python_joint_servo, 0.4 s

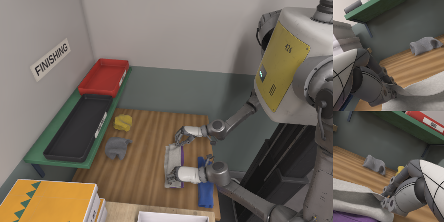R joints -22 14 -40 88 -91 -32 119, 389 -98 54, 50 15 -86, 87 -17 47, 0, tips 18 44 134, 25 57 136, 6 55 135, -11 57 132. L joints -10 23 -54 87 -77 -46 120, 413 105 53, 49 -15 -86, -87 -17 -47, 0, tips 17 -41 135, 25 -56 136, 6 -58 135, -11 -58 132. Torso joints 938. Base. Camera 437 574 885, 3 -75 -66, -100 -8 4
right.servo_j([-0.377, 0.250, -0.691, 1.533, -1.595, -0.559, 2.070])
right.gripper.move(0.000)
right.move_thumb(0.018, 0.044, 0.134)
right.move_index(0.025, 0.057, 0.136)
right.move_middle(0.006, 0.055, 0.135)
right.move_ring(-0.011, 0.057, 0.132)
left.servo_j([-0.178, 0.405, -0.946, 1.518, -1.347, -0.797, 2.090])
left.gripper.move(0.000)
left.move_thumb(0.017, -0.041, 0.135)
left.move_index(0.025, -0.056, 0.136)
left.move_middle(0.006, -0.058, 0.135)
left.move_ring(-0.011, -0.058, 0.132)
torso.move(0.938)
base.move(0.000, 0.000, 0.000)

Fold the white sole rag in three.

right.servo_j([-0.380, 0.250, -0.689, 1.538, -1.591, -0.557, 2.062])
right.gripper.move(0.027)
right.move_thumb(0.015, 0.029, 0.134)
right.move_index(0.025, 0.072, 0.135)
right.move_middle(0.007, 0.072, 0.135)
right.move_ring(-0.011, 0.072, 0.132)
left.servo_j([-0.181, 0.405, -0.946, 1.525, -1.344, -0.798, 2.083])
left.gripper.move(0.029)
left.move_thumb(0.015, -0.028, 0.134)
left.move_index(0.025, -0.073, 0.135)
left.move_middle(0.006, -0.072, 0.135)
left.move_ring(-0.011, -0.074, 0.132)
